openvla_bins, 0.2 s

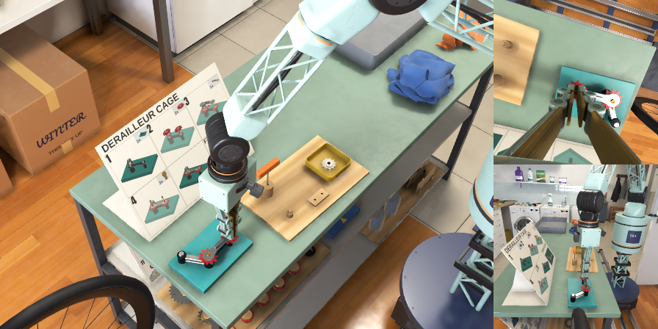R -43 162 1559, -1 64 77, -56 63 -53, 6. Camera 1385, 1 -64 -77

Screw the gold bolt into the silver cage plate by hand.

128 128 128 127 169 177 0
